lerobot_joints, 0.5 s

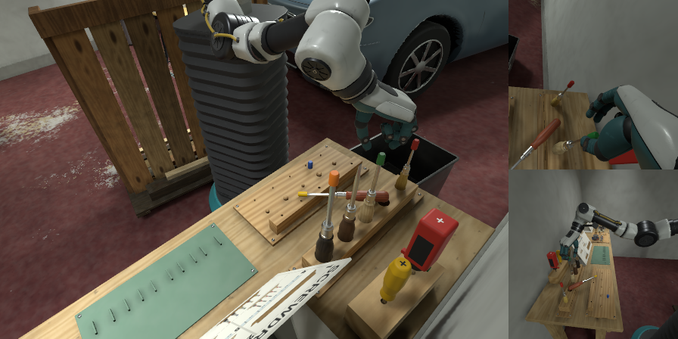R joints 53 33 58 53 -86 -48, 605 -447 244, 5 3 -100, 82 56 6, 29, tips 15 25 124, 24 68 125, 6 69 125, -10 40 66, -22 39 60. Torso joints 432. Base. Camera 654 -923 598, -43 60 -68, 85 51 -9
{"j1.pos": 52.7, "j2.pos": 33.3, "j3.pos": 57.6, "j4.pos": 52.6, "j5.pos": -86.5, "j6.pos": -47.6, "grip.pos": 30, "thumb_x.pos": 14.6, "thumb_y.pos": 24.6, "thumb_z.pos": 124.3, "index_x.pos": 23.9, "index_y.pos": 68.4, "index_z.pos": 125.0, "middle_x.pos": 6.0, "middle_y.pos": 68.9, "middle_z.pos": 124.8, "ring_x.pos": -10.0, "ring_y.pos": 40.0, "ring_z.pos": 65.8, "little_x.pos": -21.6, "little_y.pos": 38.6, "little_z.pos": 59.8, "t1.pos": 431.6, "forward.pos": 0.0, "left.pos": 0.0, "turn_left.pos": 0.0}

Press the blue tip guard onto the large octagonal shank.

{"j1.pos": 27.6, "j2.pos": 37.6, "j3.pos": 84.4, "j4.pos": 63.0, "j5.pos": -82.2, "j6.pos": -40.4, "grip.pos": 30, "thumb_x.pos": 14.7, "thumb_y.pos": 24.6, "thumb_z.pos": 124.3, "index_x.pos": 23.9, "index_y.pos": 68.4, "index_z.pos": 124.9, "middle_x.pos": 6.0, "middle_y.pos": 68.9, "middle_z.pos": 124.7, "ring_x.pos": -10.1, "ring_y.pos": 40.2, "ring_z.pos": 65.2, "little_x.pos": -21.3, "little_y.pos": 38.6, "little_z.pos": 59.9, "t1.pos": 431.6, "forward.pos": 0.0, "left.pos": 0.1, "turn_left.pos": 0.0}
